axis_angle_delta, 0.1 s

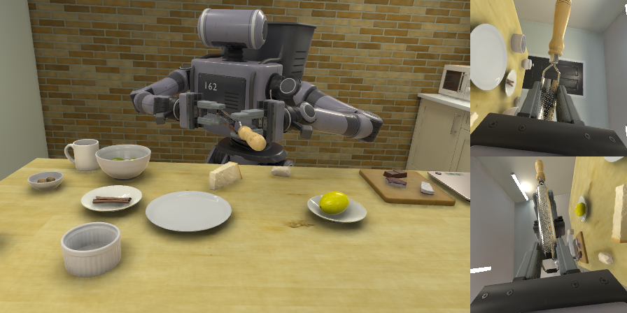R 486 252 176, 3 100 5, 2 5 -100, 30. L 574 374 182, 96 -28 0, -1 -4 100, 30. Camera 1197 787 362, -79 -53 -32, -57 82 5

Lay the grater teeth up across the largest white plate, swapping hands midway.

right position: 0.0 0.0 0.0; rotation: 0.11 -0.40 -0.91 0.1; gripper: 2.0
left position: 0.0 0.0 0.0; rotation: 0.41 -0.91 -0.06 0.2; gripper: 6.4
